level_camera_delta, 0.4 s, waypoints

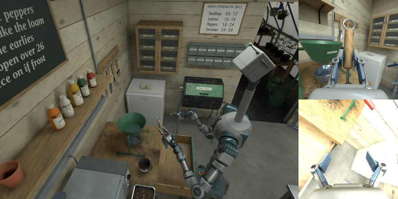R 226 1191 1227, -79 60 12, -27 -52 81, 96. L 96 1046 962, -58 -30 75, 80 -3 60, 26. Base. Camera 2193, -1 60 80, 100 1 0

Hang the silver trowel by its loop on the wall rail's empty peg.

R500500500500500500500 L468419577509453514474 B500500500
